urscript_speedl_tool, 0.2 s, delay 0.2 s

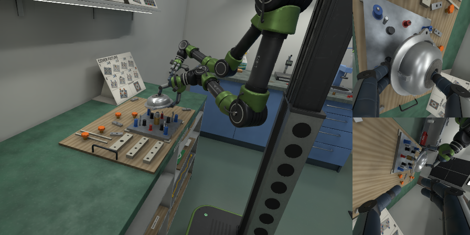R 8 341 1357, -27 43 -86, 23 -84 -49, 40, tips 0 -30 146, 12 28 147, -12 28 147. L -8 406 1075, -46 88 11, -86 -48 20, 51, tips 0 39 145, 12 -29 145, -12 -29 146. Base. Camera 560, 5 41 91, 99 -12 0

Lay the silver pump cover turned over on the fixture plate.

speedl(in_tool([0.000, 0.001, 0.001, 0.00, 0.00, 0.00]), a=5) # right
rq_move(173) # right
set_thumb([0.000, 0.000, 0.000]) # right
set_index([0.000, 0.000, 0.000]) # right
set_middle([0.000, 0.000, 0.000]) # right
speedl(in_tool([0.021, -0.012, 0.005, -0.07, -0.03, 0.03]), a=5) # left
rq_move(182) # left
set_thumb([0.000, 0.000, 0.000]) # left
set_index([0.000, 0.000, 0.000]) # left
set_middle([0.000, 0.005, 0.001]) # left
set_base([0.000, 0.000, 0.00])
